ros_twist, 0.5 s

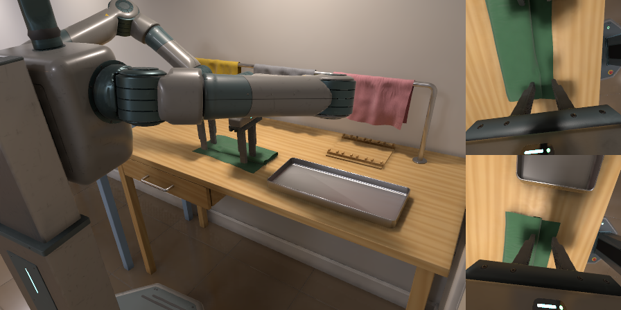R 492 -249 837, 1 0 -100, -99 13 -1, 44. L 528 -64 836, 0 0 -100, -99 13 -1, 44. Base. Camera -428 -751 1419, 75 46 -48, 48 -87 -8

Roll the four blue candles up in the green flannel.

right_twist: {linear: {x: 0.001, y: 0.000, z: 0.006}, angular: {x: 0.00, y: 0.01, z: -0.03}}
right_gripper: {position: 0.044}
left_twist: {linear: {x: 0.003, y: -0.002, z: 0.006}, angular: {x: 0.00, y: -0.01, z: -0.04}}
left_gripper: {position: 0.044}
cmd_vel: {linear: {x: 0.000, y: 0.000}, angular: {z: 0.000}}
